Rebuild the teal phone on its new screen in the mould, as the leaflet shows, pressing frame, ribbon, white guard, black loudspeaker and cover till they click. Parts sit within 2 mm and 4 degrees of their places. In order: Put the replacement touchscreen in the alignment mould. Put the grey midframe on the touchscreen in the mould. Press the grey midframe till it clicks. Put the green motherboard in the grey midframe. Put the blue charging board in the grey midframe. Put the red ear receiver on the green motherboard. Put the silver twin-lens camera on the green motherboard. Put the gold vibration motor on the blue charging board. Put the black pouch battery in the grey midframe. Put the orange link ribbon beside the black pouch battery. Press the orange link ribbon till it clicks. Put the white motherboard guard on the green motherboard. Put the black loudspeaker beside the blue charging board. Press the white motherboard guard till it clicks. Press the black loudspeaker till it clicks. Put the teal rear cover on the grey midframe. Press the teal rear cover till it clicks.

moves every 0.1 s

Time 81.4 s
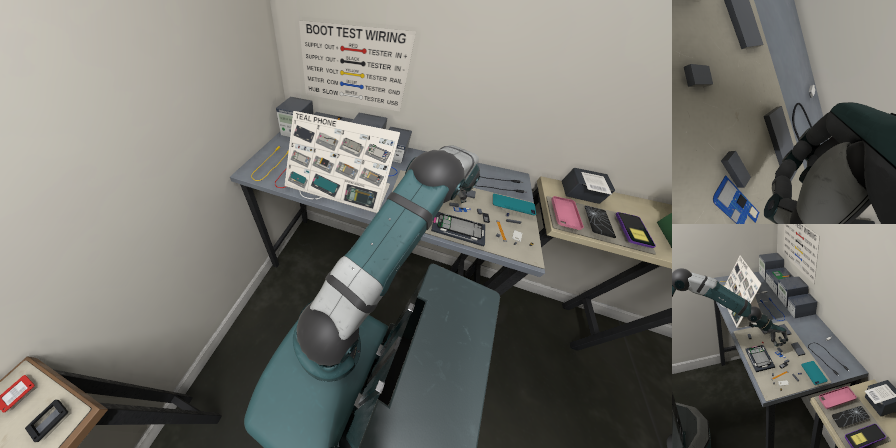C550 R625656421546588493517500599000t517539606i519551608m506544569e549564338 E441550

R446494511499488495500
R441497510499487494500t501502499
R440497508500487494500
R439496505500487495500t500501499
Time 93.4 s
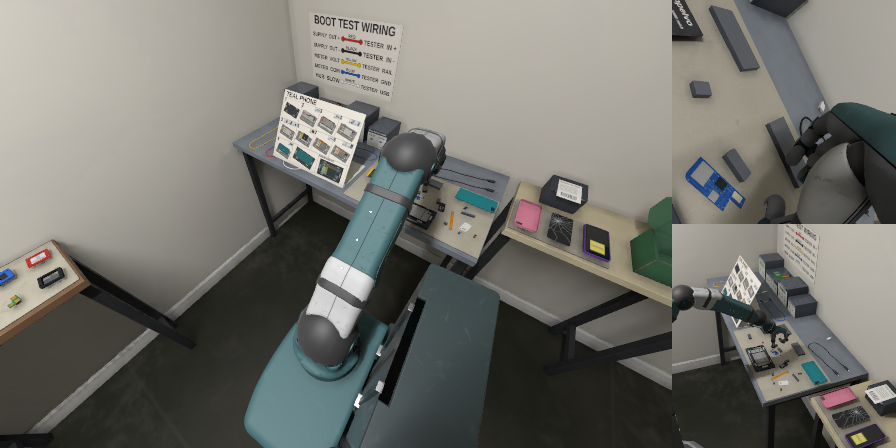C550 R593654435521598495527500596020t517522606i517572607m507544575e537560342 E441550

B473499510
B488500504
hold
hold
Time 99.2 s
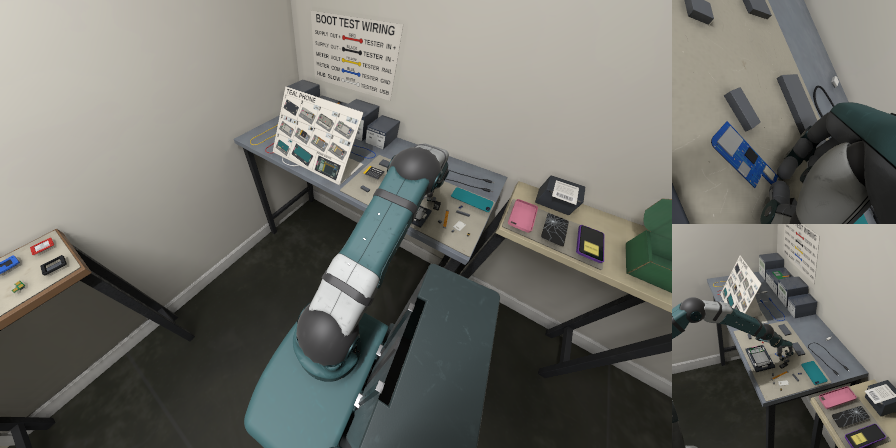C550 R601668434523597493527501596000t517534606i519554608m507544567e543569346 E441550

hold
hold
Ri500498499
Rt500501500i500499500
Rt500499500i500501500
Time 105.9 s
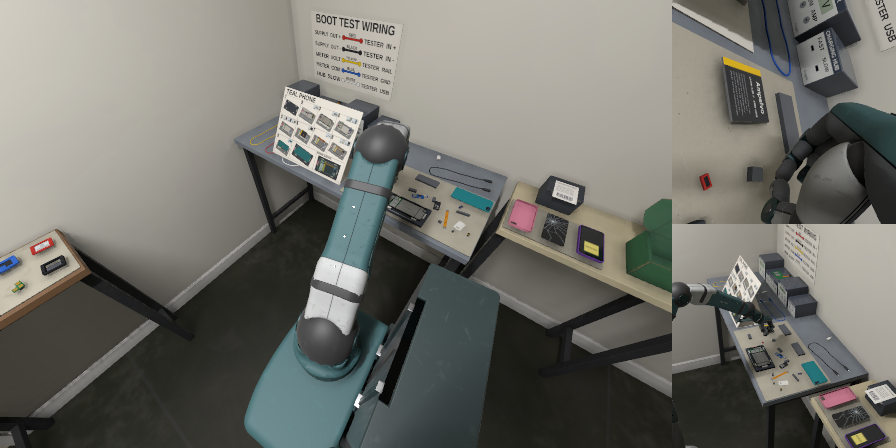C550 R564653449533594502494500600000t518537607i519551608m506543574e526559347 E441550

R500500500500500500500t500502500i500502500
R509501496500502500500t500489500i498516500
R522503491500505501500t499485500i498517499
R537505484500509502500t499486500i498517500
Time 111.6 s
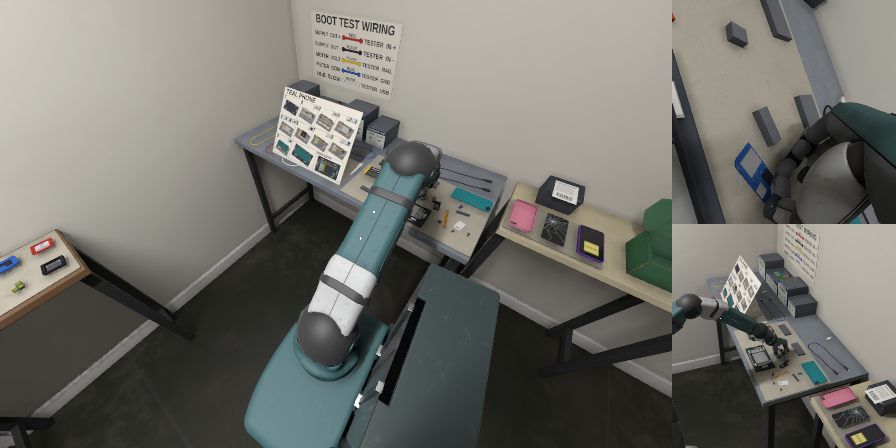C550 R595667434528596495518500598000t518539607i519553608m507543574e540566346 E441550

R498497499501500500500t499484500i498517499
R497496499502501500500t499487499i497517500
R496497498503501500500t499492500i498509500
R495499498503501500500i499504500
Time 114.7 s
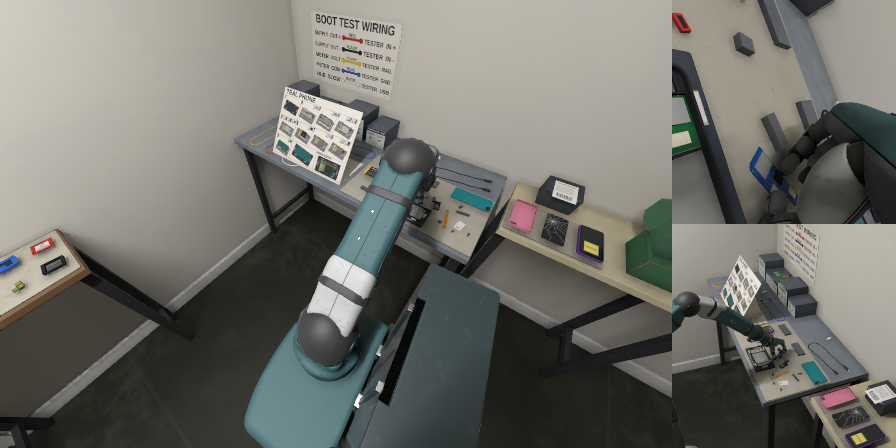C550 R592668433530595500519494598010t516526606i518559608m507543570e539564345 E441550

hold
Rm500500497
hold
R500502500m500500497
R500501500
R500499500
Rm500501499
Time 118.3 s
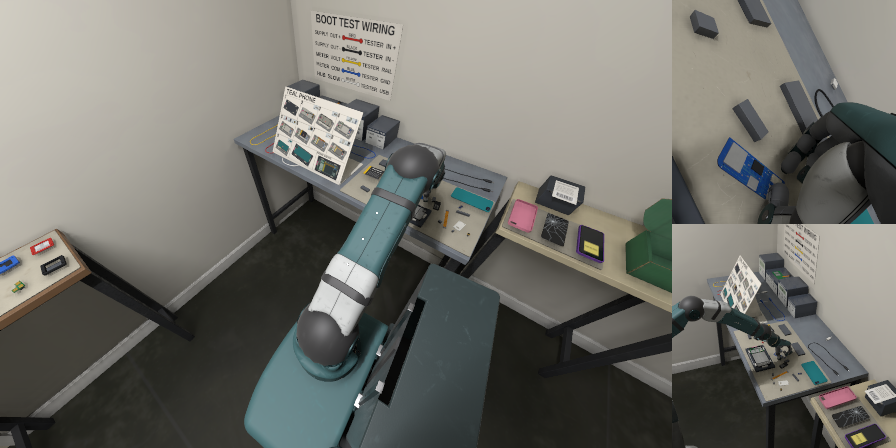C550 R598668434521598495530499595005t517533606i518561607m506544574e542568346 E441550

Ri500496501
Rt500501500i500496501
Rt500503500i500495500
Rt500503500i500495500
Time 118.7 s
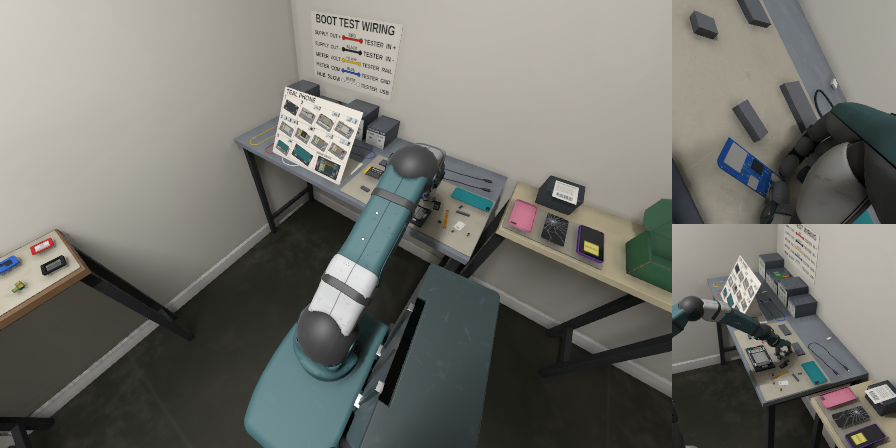C550 R598668434521598495530499595000t517535607i519556608m506544574e542568346 E441550

Rt500503500i500495500
Rt500499500i500499500
Rt501501498i501498498m500500498
Rm500500497
Rt501503498i501497499m500500497
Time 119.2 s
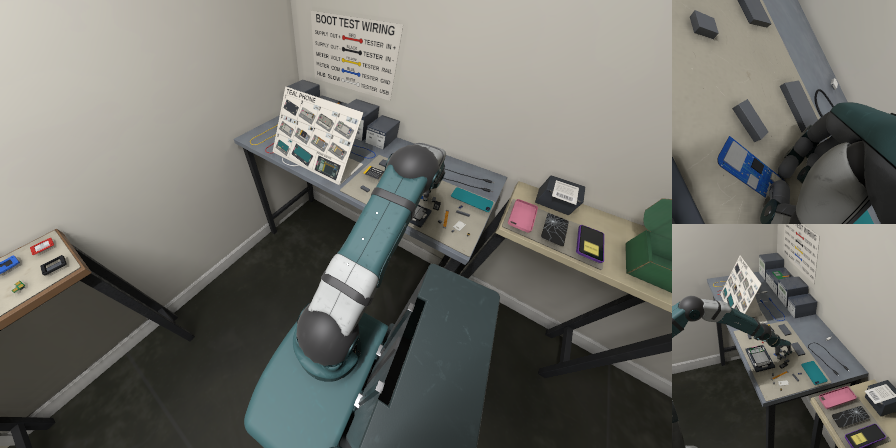C550 R598668434521598495530499595000t518535606i519555607m506544573e542568346 E441550

Rt500503499i500497500m500500497
hold
Rm500500497
hold
Rm500500497
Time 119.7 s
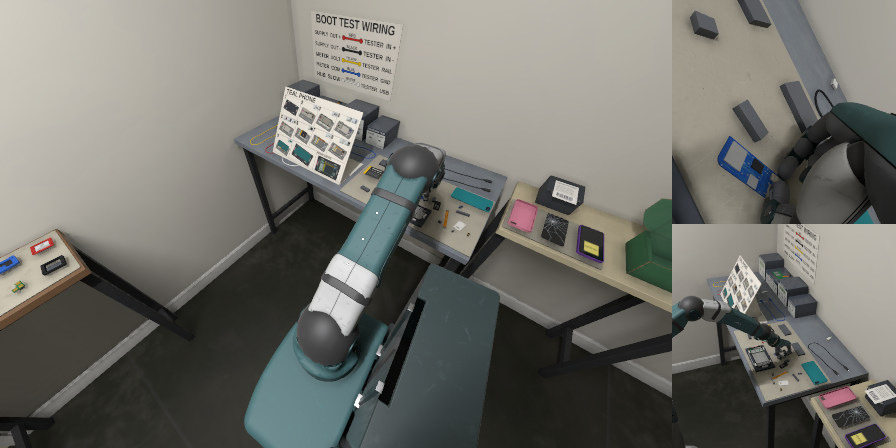C550 R598668434521598495530499596000t517534606i519555607m506544569e542568346 E441550

R500501499
R500499499
hold
R501498499
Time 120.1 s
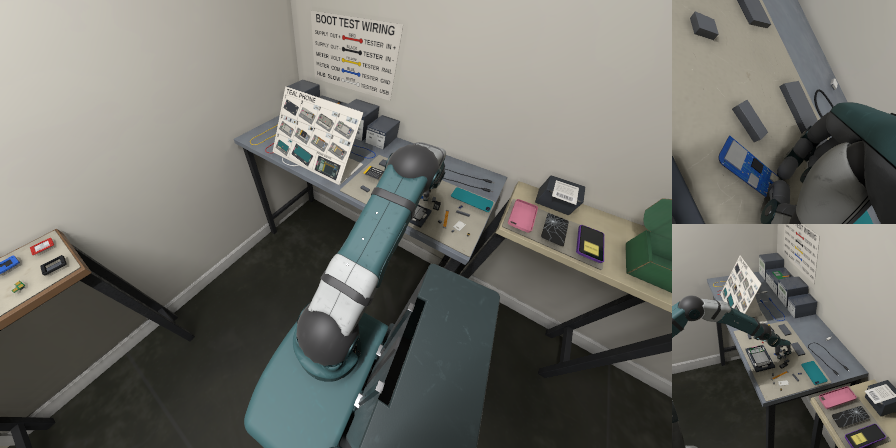C550 R598668434521598495530499596000t517536606i519554607m506544567e542568346 E441550

R501497500t500503499i500498499
R500496500t500501500
Rt500501500
Rt500503501i500499501m500500508
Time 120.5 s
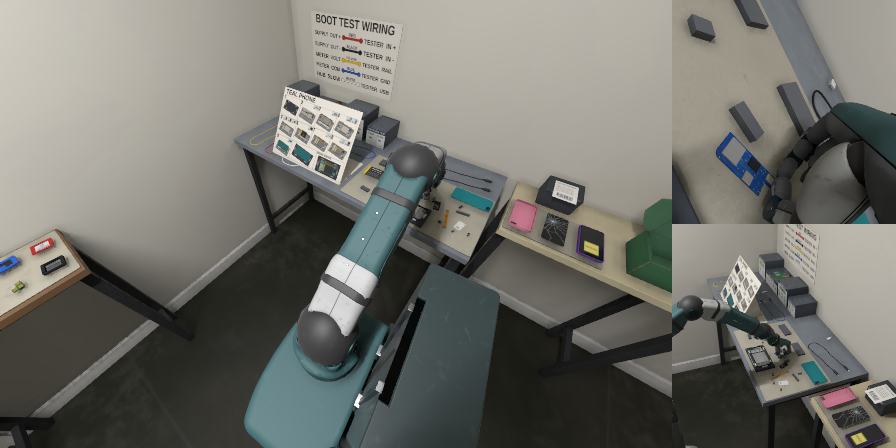C550 R598667434521598495530499596000t518538605i519552607m506544567e542567346 E441550

hold
Rt500504501
R500497500t500494500i499508500
R500488500t499484500i498517499
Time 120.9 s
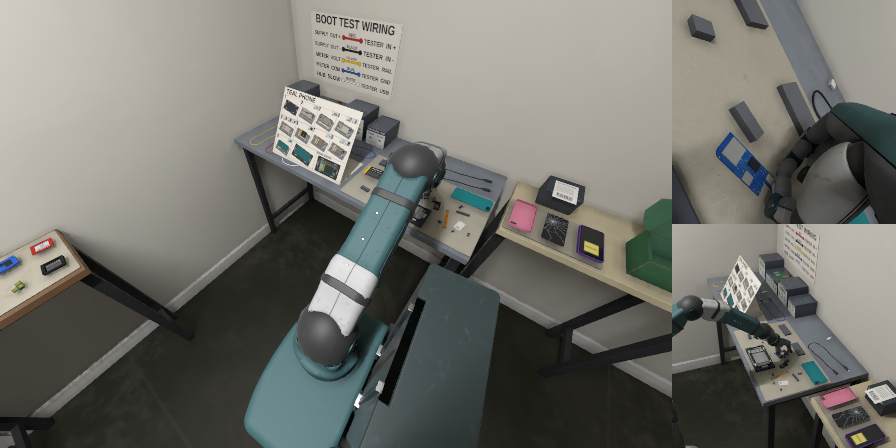C550 R598666434521598495530499596000t517540607i519554608m506543574e542567346 E441550

R499477501501502501500t499484501i498517500
R496473504504510507500
R493475508506517513500t500495500i499504500
R493484508505517513500
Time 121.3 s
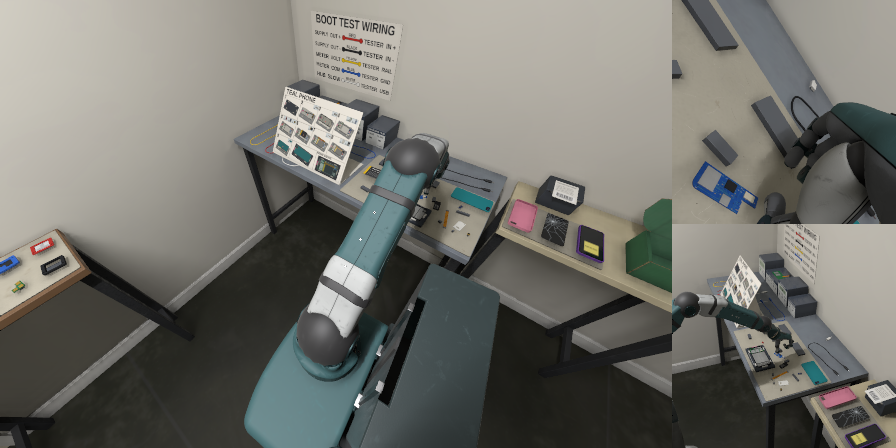C550 R596656436510599498542498591018t517524607i517570608m506544574e540563344 E441550

R494491506504513510500
R497496504503507505500
hold
hold
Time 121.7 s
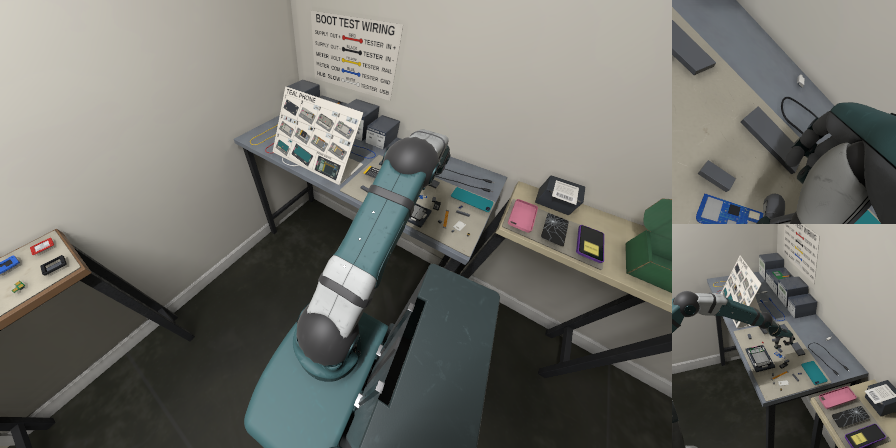C550 R594654438501600501553499585019t517523607i517571608m506544574e540563344 E441550

hold
B497500503
B487500510
R500500499 B474500521
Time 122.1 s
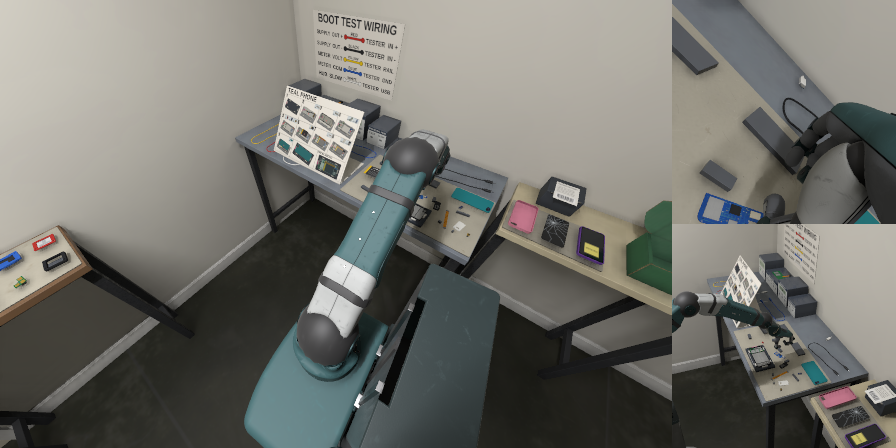C550 R594654438501600501553499585019t517523607i517571608m506544574e540563344 E441550

R501500499 B461499533
R500499500 B450498543
B442497548
B438497550
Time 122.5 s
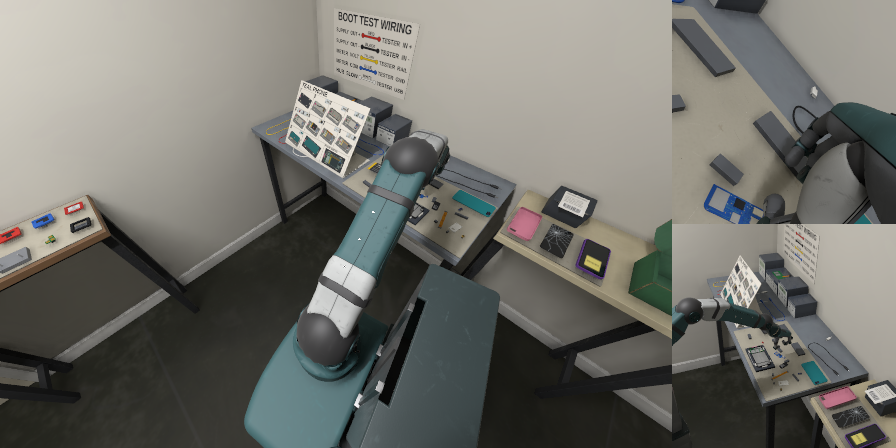C550 R594654438501600501553498585019t517523607i517571608m506544574e538563345 E441550

R500500500 B438497549
B441497547
B448498542
B457498534
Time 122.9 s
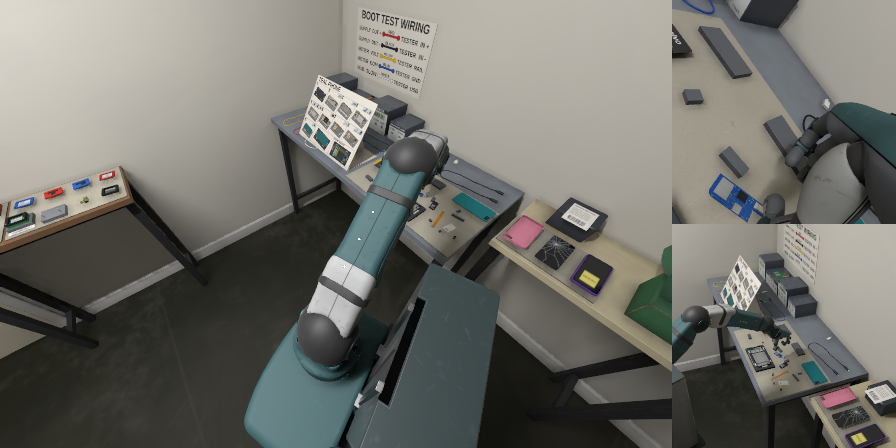C550 R593654438501600501553499585019t517523607i517571608m506544574e538563345 E441550

B468499525
R499500500 B481499514
R501500499
R500500500
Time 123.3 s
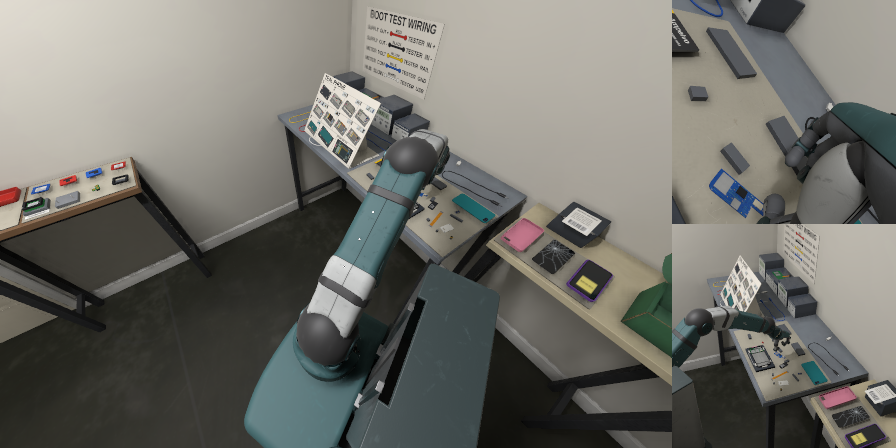C550 R594654438501600501553498585019t517523607i517571608m506544574e539562344 E441550

hold
hold
hold
hold
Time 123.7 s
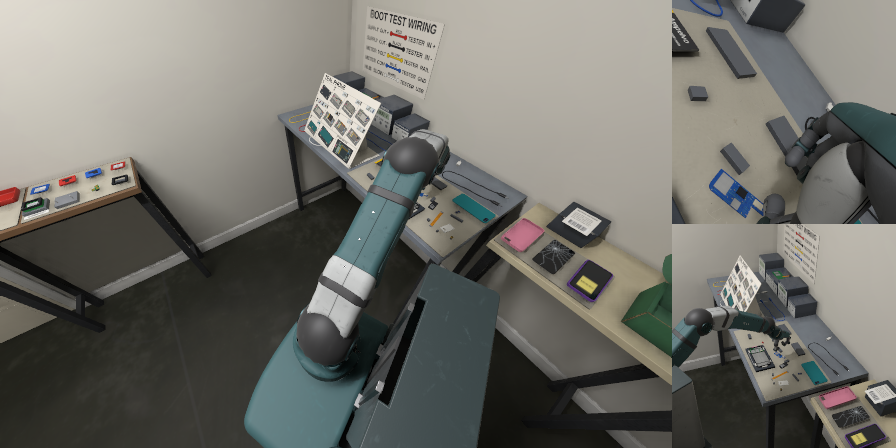C550 R594654438501600501553499585019t517523607i517571608m506544574e540563344 E441550

R501513499
R502524498500501501500
R502526499
R501520499
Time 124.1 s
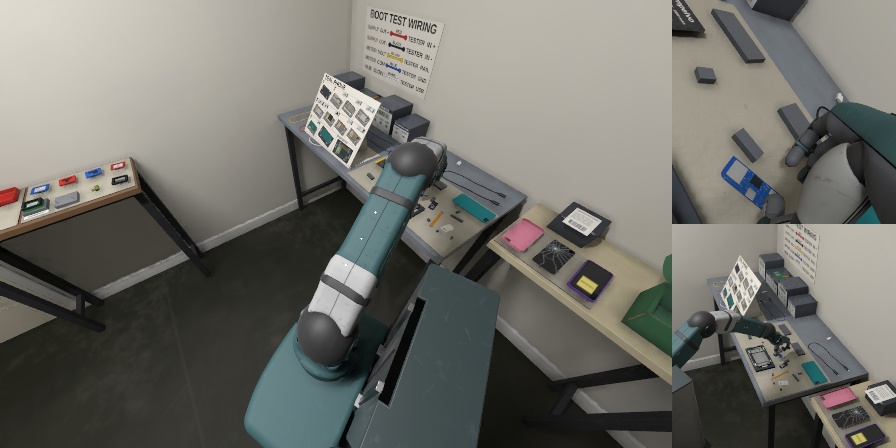C550 R594663437500600501554499584019t517523607i517571608m506544574e541566345 E441550

R500510499
hold
R500500500
hold
R500501500
R500506500
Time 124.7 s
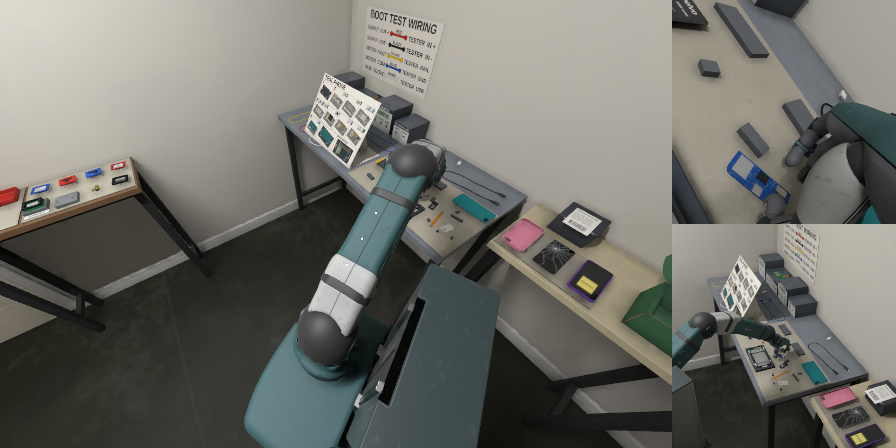C550 R595664437500600501554499584019t517523607i517571608m506544574e541567346 E441550

R500511500499499500500
R501511500
R500509500500500500500
hold
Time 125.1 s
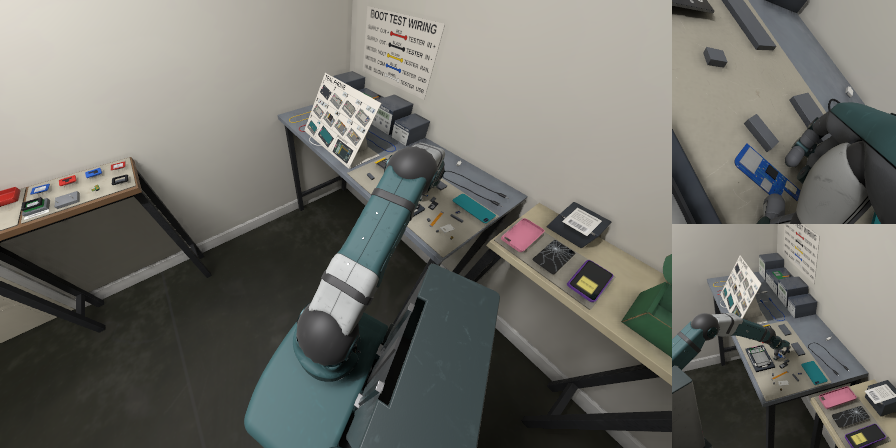C550 R595668437501600500553499585019t517523606i517570607m506544574e542570347 E441550

hold
hold
R500503499t501505500i501495500
hold
hold
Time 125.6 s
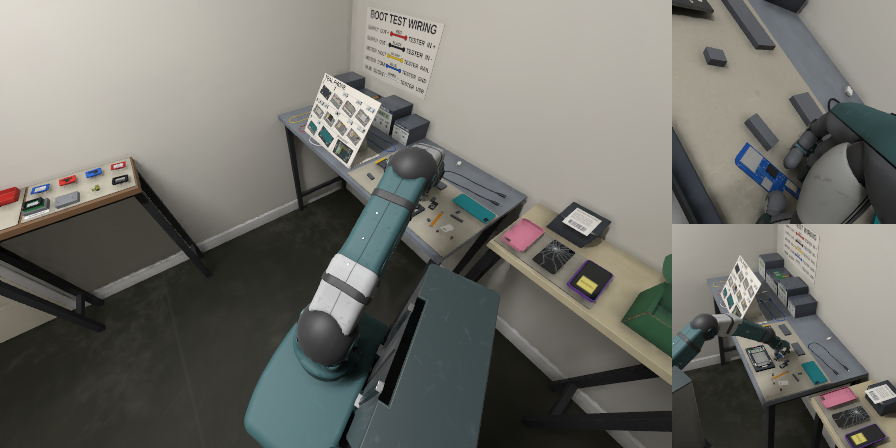C550 R595668437501600500553499585014t517526606i518566607m506544574e542570348 E441550

Ri500496500
Ri500496501
Rt500498501i500496501
Rt499497501i500496501
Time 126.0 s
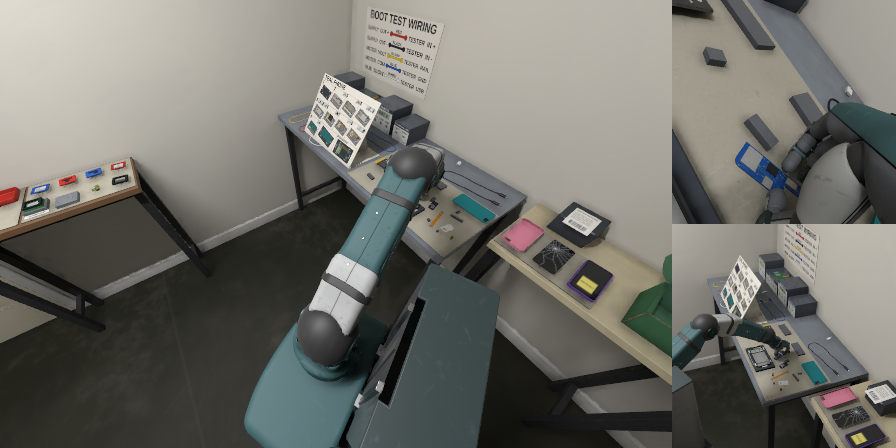C550 R595668437501600501553499585011t517527606i518562607m506544574e542570347 E441550

Ri500495500
R499503499i501495500
Rt500498500i500498500
Rt500503499m500500499
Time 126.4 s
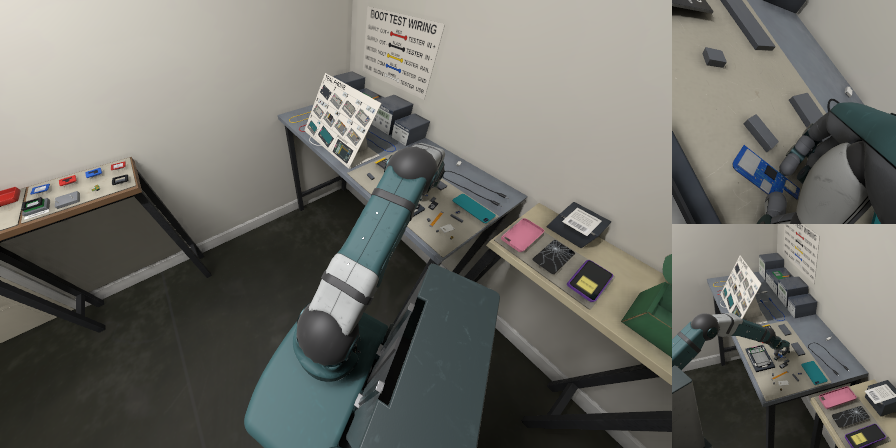C550 R595668437501600501553499585012t517525606i518559607m506544574e542570347 E441550

Rt501505499i500499499m500500497
hold
Rt501503499i501497499m500500497
Rt501503499i501496499m500500497
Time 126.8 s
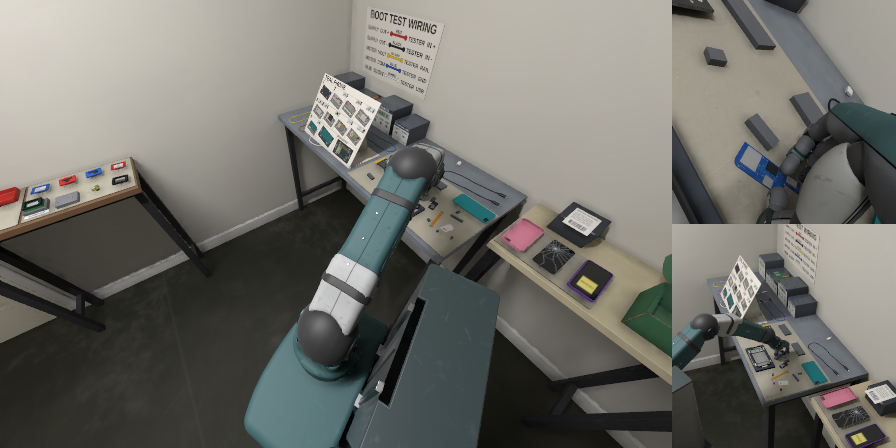C550 R595668437501600500553499585007t517529606i519558606m506544571e542570347 E441550

hold
Rt500502499i500498500m500500497
R500502500
R500501500t500502500i500498501m500500497
R500499500t500502500m500500497
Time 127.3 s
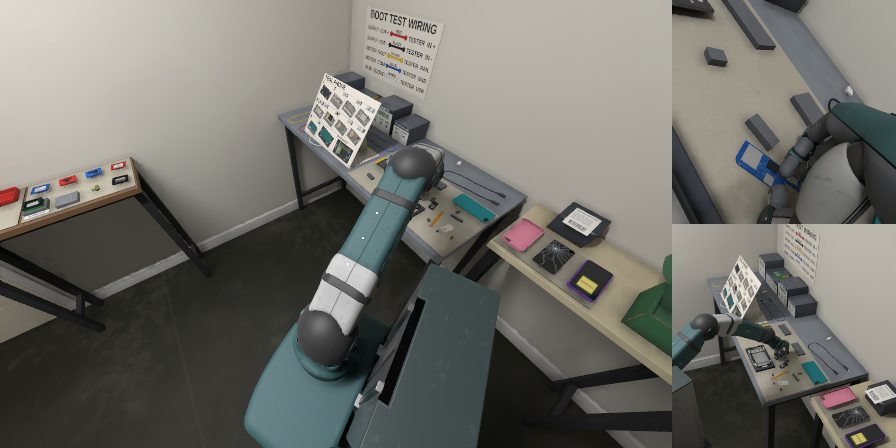C550 R595668437501600500553499585003t518531606i519554606m506544567e542570347 E441550

R500498500
R500497500t500503499i500498500m500501498
R500495499
R500495499t500502500i500498500
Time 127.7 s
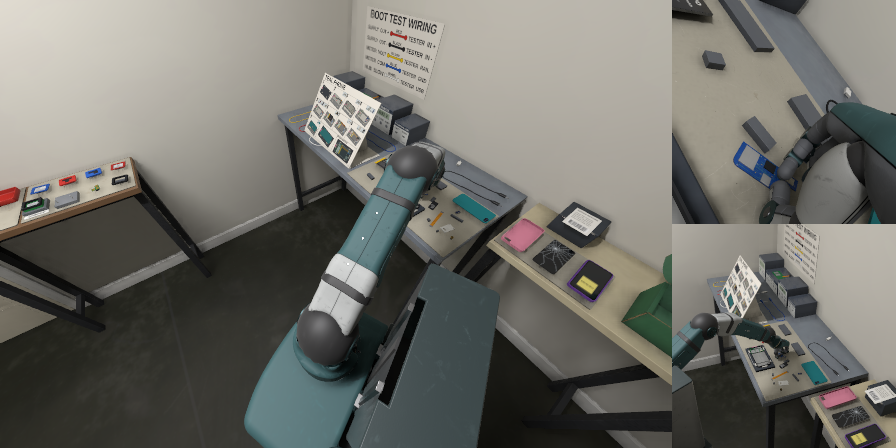C550 R595667437501600500553499585000t518534605i519553606m506545564e542569347 E441550

Rt500503501i500498501m500499510
Rt500504501
Rt500504501i500499501
Rt500504500
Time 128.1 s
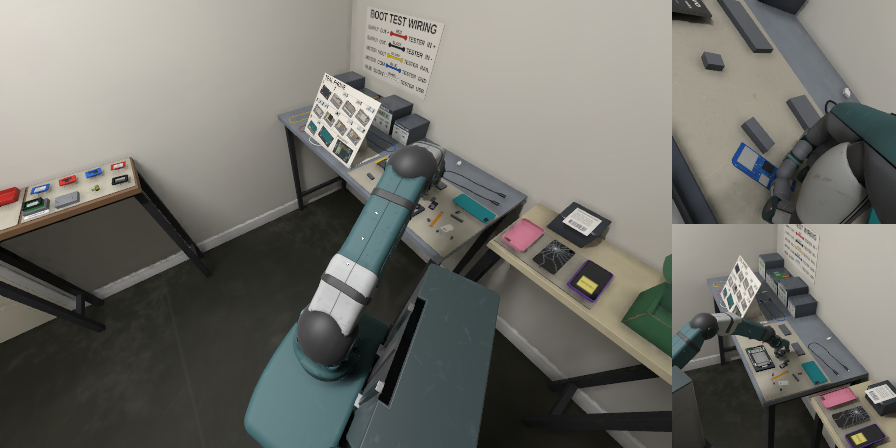C550 R595667437501600500553500585000t518538606i519551608m507543574e542568347 E441550

Rt500504500
R501499501t500490501i498514500
R504498502499499499500
R506498502499498498500
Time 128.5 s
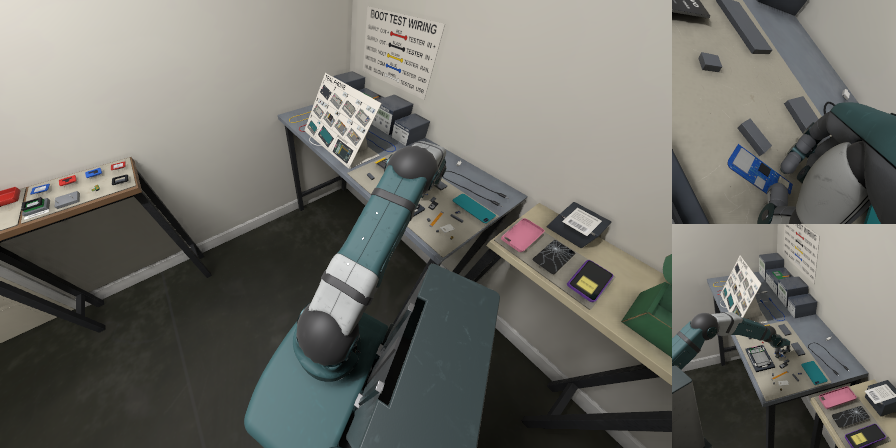C550 R596666438501600500552500585008t518531607i518563608m507543574e542569347 E441550

R506500502499497498500t500497500
R506500502498497498500t500499499
R506500502
R505499502499498499500
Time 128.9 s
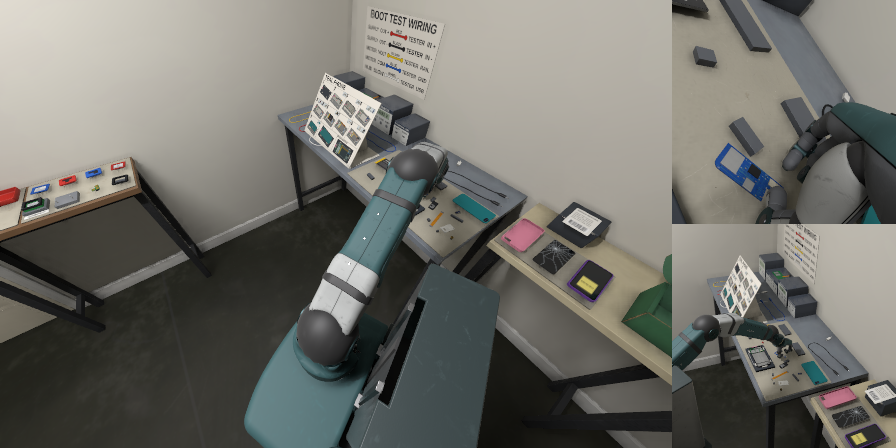C550 R598666438504600498549500587011t518529606i517566608m507543574e543571348 E441550

R502500501
hold
hold
R501503500
R501506500501500500500
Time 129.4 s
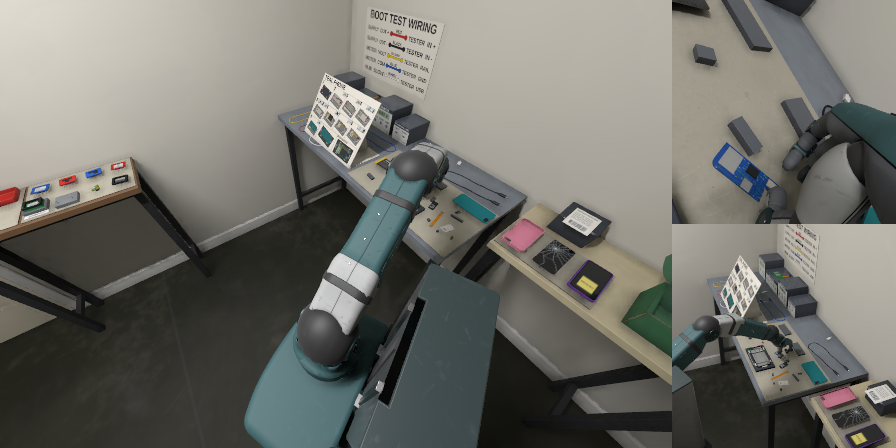C550 R599666439504600497549500587011t518529606i517566608m507543574e544572348 E441550

R500507500
R500506500
R500503500500500500500
hold
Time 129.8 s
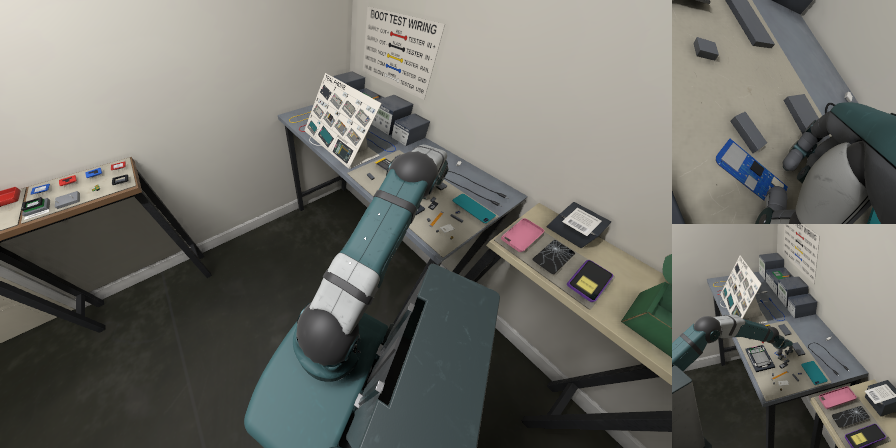C550 R599668439505600498549500587010t518529606i518565607m507543574e544573348 E441550

hold
Rt500505500i501496500
hold
hold
Ri500496501
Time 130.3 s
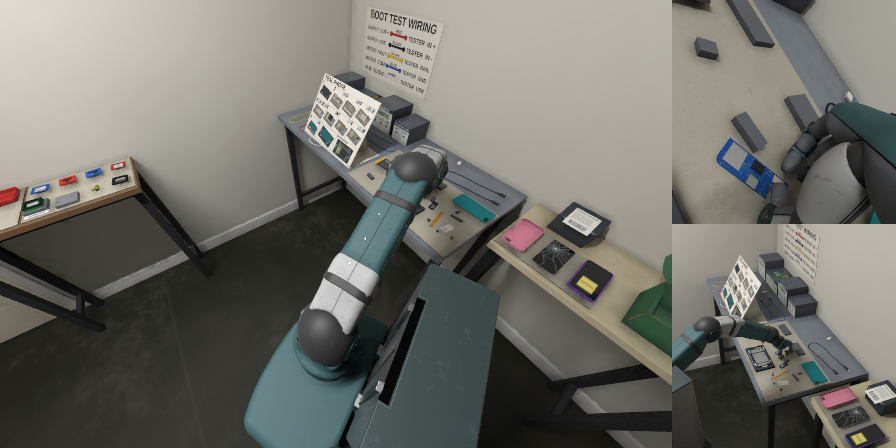C550 R599668439505600498549500587005t518533606i518561607m507543574e544573348 E441550

Ri500496501
Rt500497501i500496501
Rt500496500i500496500
Ri500495500
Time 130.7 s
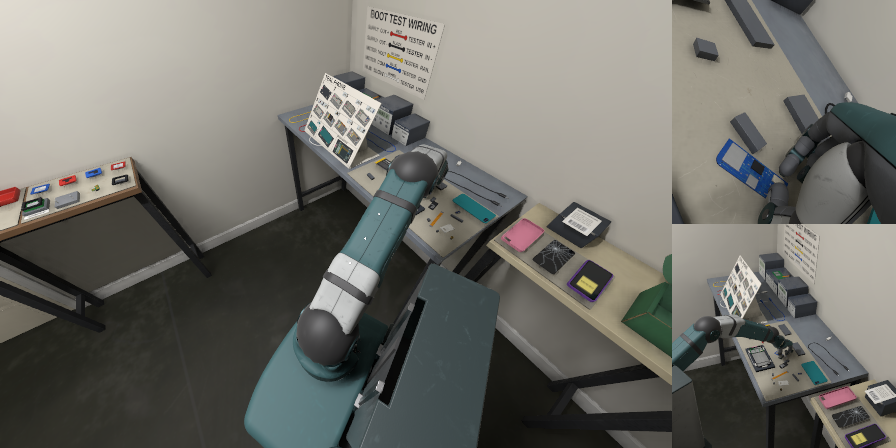C550 R599668439505600498549499587004t518532606i518557607m507543574e544573348 E441550

hold
Ri500496500
Rt500501500i500501500
Rt500503499i500499499m500500499
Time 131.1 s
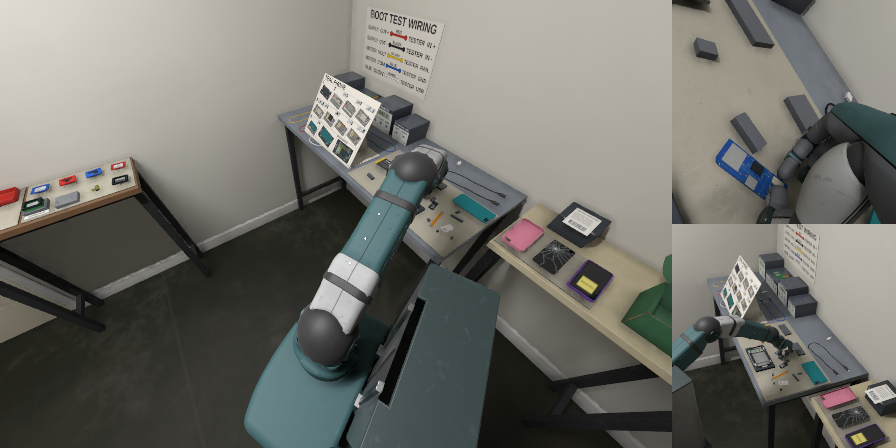C550 R599668439505600498549499587003t518530606i519554607m507543574e544573348 E441550

Rt500504499i500498499m500500497
hold
Rm500500497
Rt500502499i500497500m500500497
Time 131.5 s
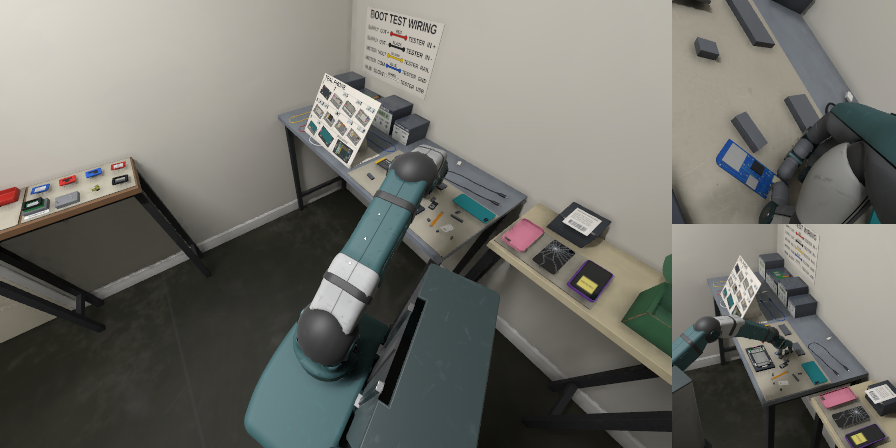C550 R599668439505600498549500587000t518533606i519553606m507544571e544573348 E441550

Rm500500497
Rt500502499m500500497
hold
Rm500500497
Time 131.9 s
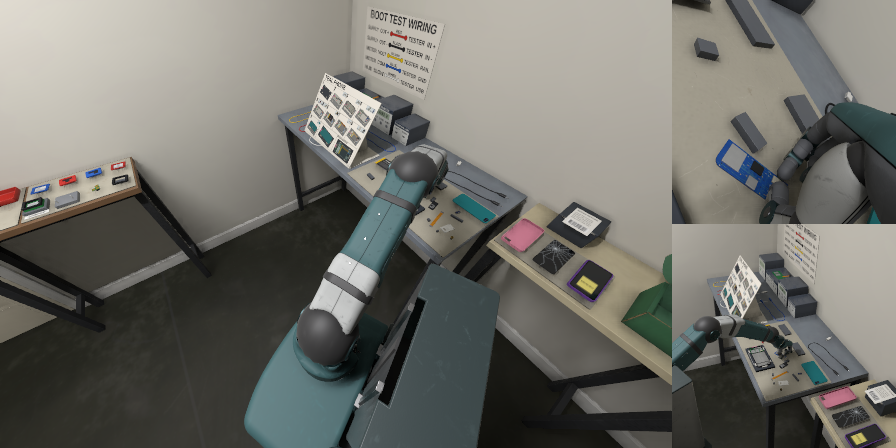C550 R599668439505600498549500587000t518534607i519553607m507544567e544573349 E441550

R500502499
R500501499
Rm500501499
R500500500
hold
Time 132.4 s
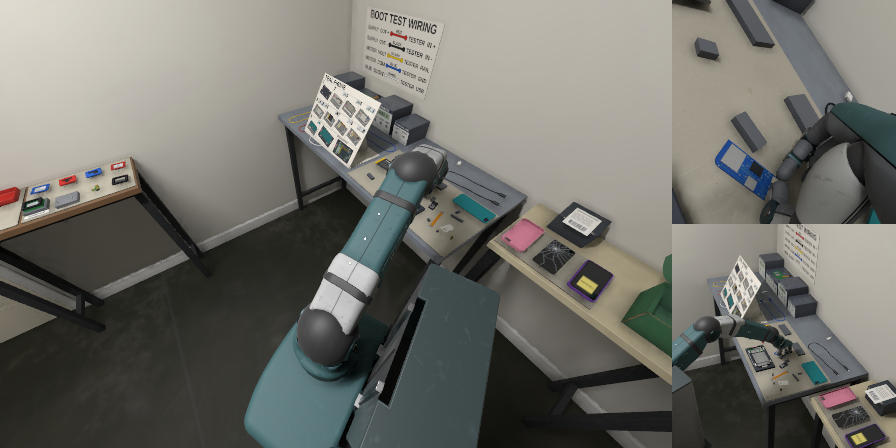C550 R599668439505600498549500587000t518534606i519551607m507544565e544573348 E441550

Rt500503499i500497500
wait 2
Rt500504498
hold
Ri501497498
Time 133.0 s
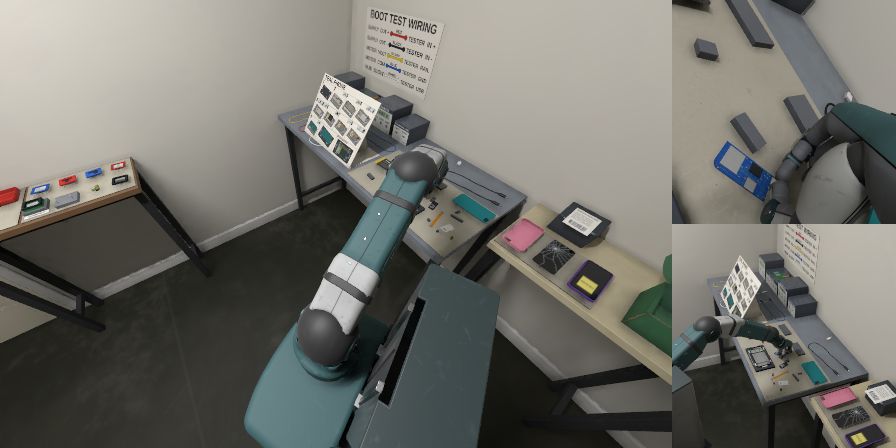C550 R599668439505600498549500587000t518535607i519551607m507545565e544573348 E441550

R500499500
R500498500
R500497500
R500496500t501503499
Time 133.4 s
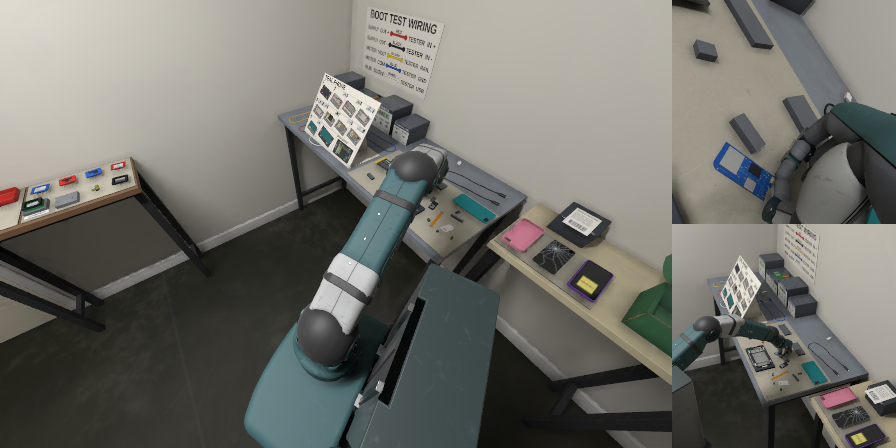C550 R599667439505600498549500587000t518537605i520549606m507545565e544572348 E441550

R500496500
hold
Rt500503499
B500500500
R499499500500499500500t500501500i500501501m500500501
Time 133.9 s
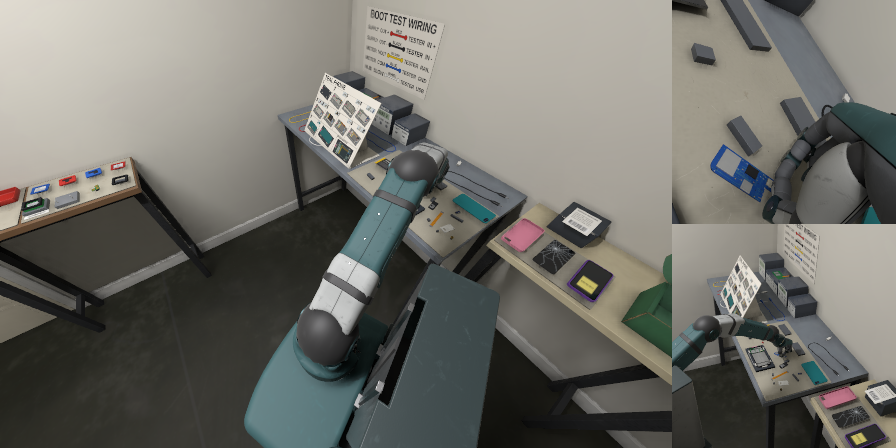C550 R599666439505600498549500587000t518538605i520549606m507545565e544572348 E441550

R497497500500498499500t500495501i499509502m500499505
R496497500499497499500t500491501i498515501m499500506
R496499500499497499500t500490502i498515500m499500506
R496500500500497498500i498509500m500500505
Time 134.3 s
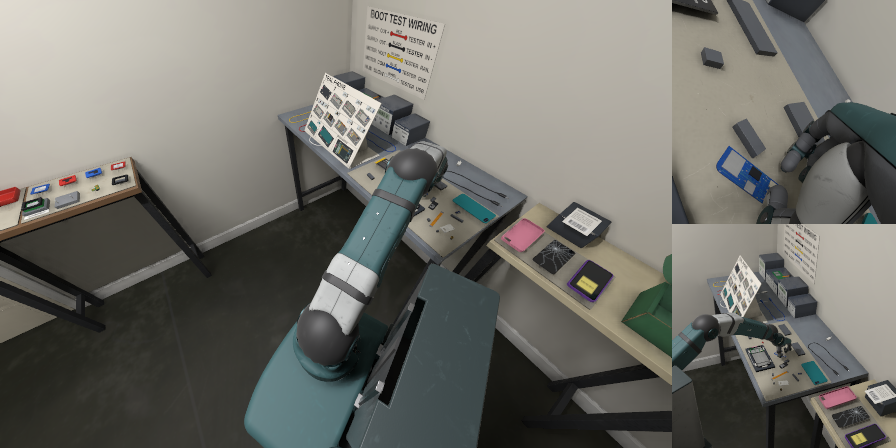C550 R597665439507600497545500589010t518529607i518564607m506544571e543571348 E441550

R495500500500497498500t500497500i499504500
R495500500499497499500
R495500501499497499500
R496500501499497498500
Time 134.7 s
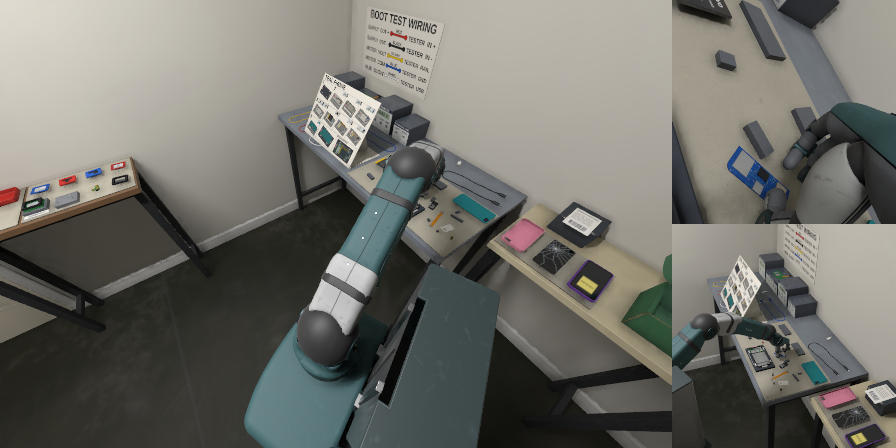C550 R596666439509599496541500591013t518528607i518566607m507544574e542570348 E441550

R496499500500497498500
R495499500500497499500
R495500500499497499500
R497500500
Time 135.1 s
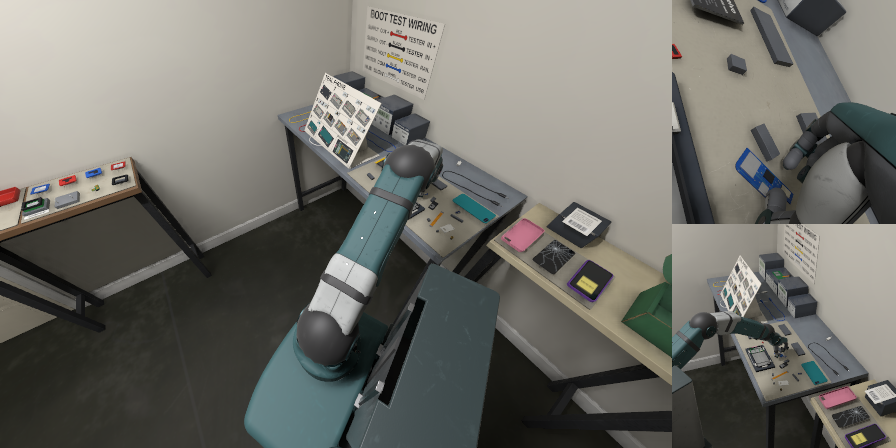C550 R594665439512599496537499593013t518528607i518566607m507544574e541569348 E441550

R499500500
hold
hold
R499505500
R499509500
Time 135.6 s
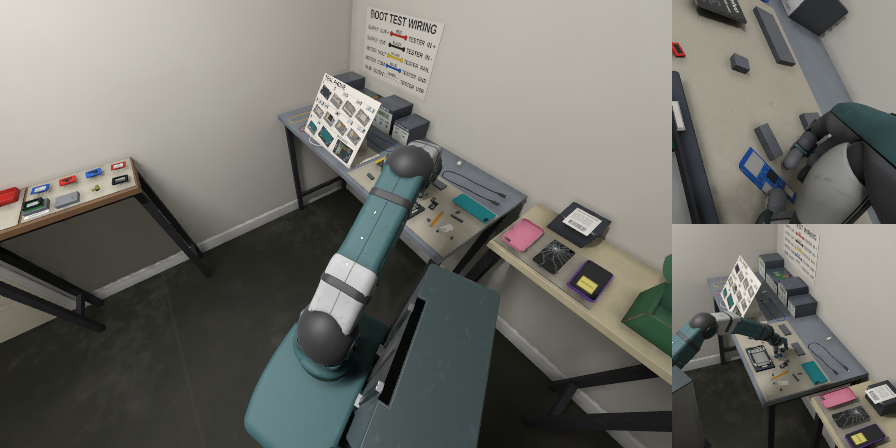C550 R594667439512599496537500593013t518528607i518566607m507544574e541569348 E441550

R500510500
R500507500
hold
hold
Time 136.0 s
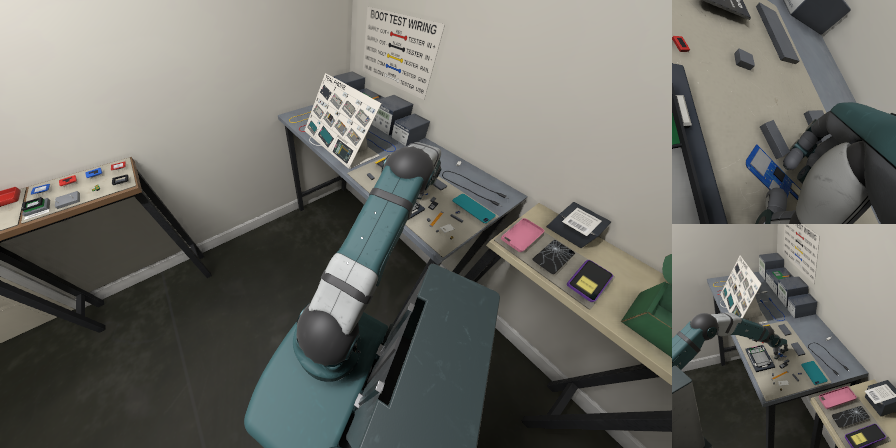C550 R594668439512599496537499593012t517528606i518566607m507544574e541570349 E441550

Rt500505500i500496501
hold
hold
R500504499t500501500i500500501
Rt500500499i500498499m500500499
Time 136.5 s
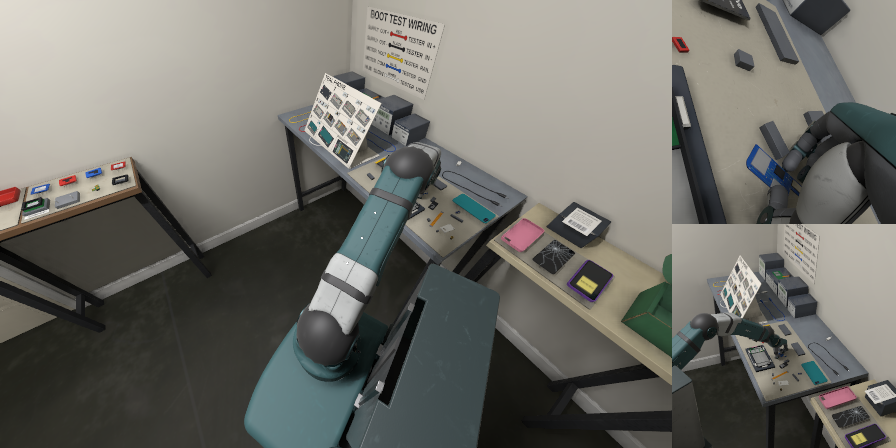C550 R594668439512599496538499593009t517530606i518564607m507544574e541570349 E441550

Rt500501499m500500497
Ri500497499
Ri500497500m500500497
Rm500500497
hold
Rm500500497
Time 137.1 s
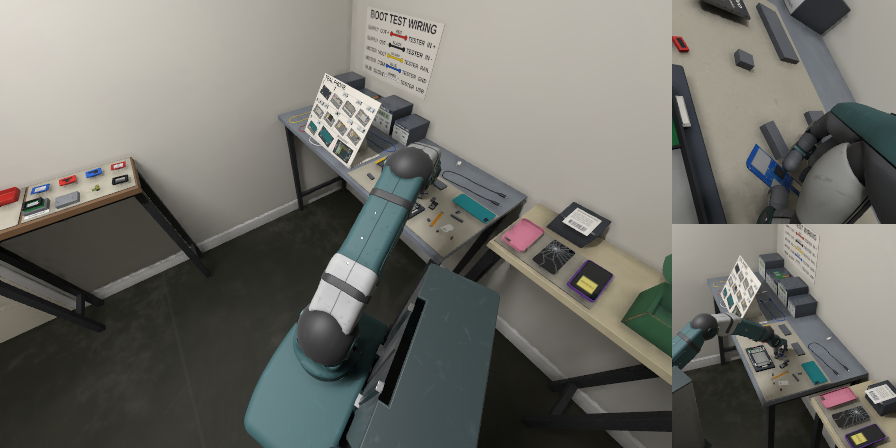C550 R594668439512599496538499593009t517530606i518564607m507544569e541570349 E441550

R500502499
R500499499
R500496499
R500494499
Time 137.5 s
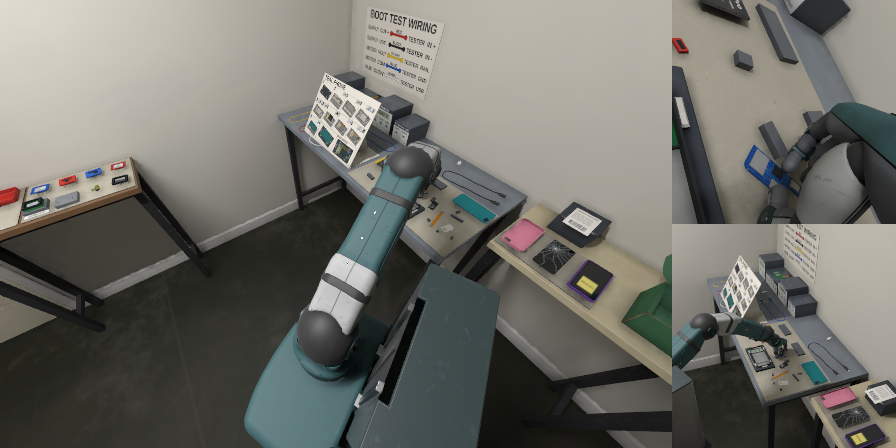C550 R594667439512599496537500593007t517531606i518562607m507544567e541570348 E441550

R500493500t500502500i500498500m500500499
R500493500t500502500
R500495500t500504501i500496501m500500508
Rt500504501
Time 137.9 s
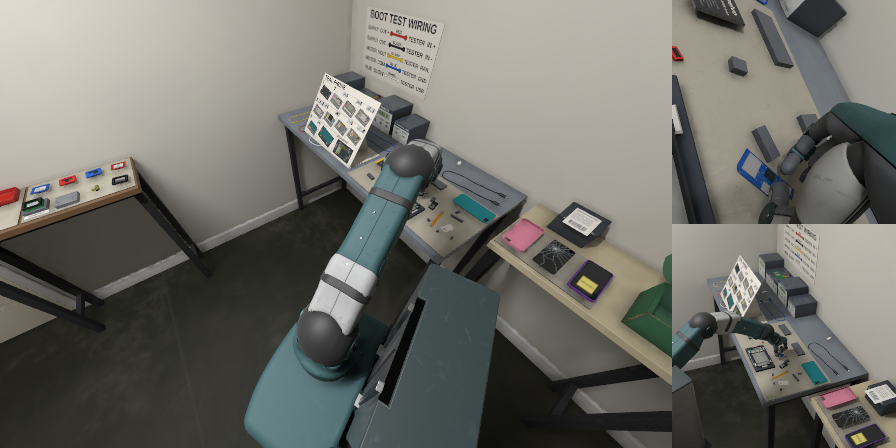C550 R594665439512599496537499593002t517534606i518559608m507543570e541569348 E441550

Ri500496500
Rt500503500i500495500
hold
Rt500502499i500495500
